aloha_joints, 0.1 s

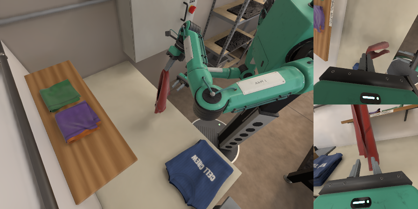R joints -7 -9 -5 94 70 -51 -85, 525 14 997, 56 81 -17, 82 -57 0, 33. L joints 77 28 -79 108 53 -109 38, 598 119 1250, 38 28 -88, -48 -76 -44, 2. Torso joints 907. Base. Camera 569 742 1776, 6 -58 -81, -98 -18 5
[1.340, 0.481, -1.381, 1.891, 0.931, -1.895, 0.665, 0.02, -0.131, -0.149, -0.093, 1.640, 1.228, -0.889, -1.491, 0.30, 0.907, 0.000, 0.000, 0.000]

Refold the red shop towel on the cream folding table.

[1.340, 0.481, -1.381, 1.891, 0.931, -1.895, 0.665, 0.05, -0.130, -0.157, -0.096, 1.639, 1.213, -0.878, -1.484, 0.30, 0.907, 0.000, 0.000, 0.000]
